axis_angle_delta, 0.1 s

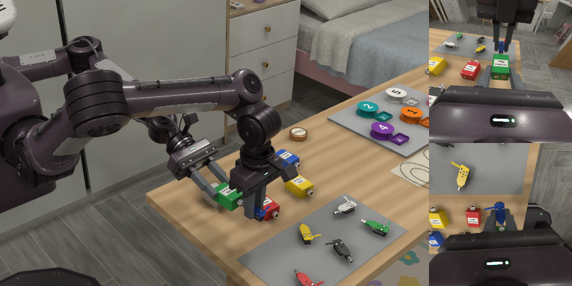R 391 -518 86, 0 1 -100, -100 -9 0, 19. L 381 -417 89, 8 -92 -38, -100 -9 0, 39. Camera -225 -1129 803, 54 65 -54, 77 -64 0

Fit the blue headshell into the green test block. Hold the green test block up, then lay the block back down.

right position: 0.0 0.4 0.0; rotation: 0.98 0.20 0.08 0.4; gripper: 0.0
left position: 0.0 -0.1 0.1; rotation: -0.99 -0.10 -0.08 0.2; gripper: 0.0
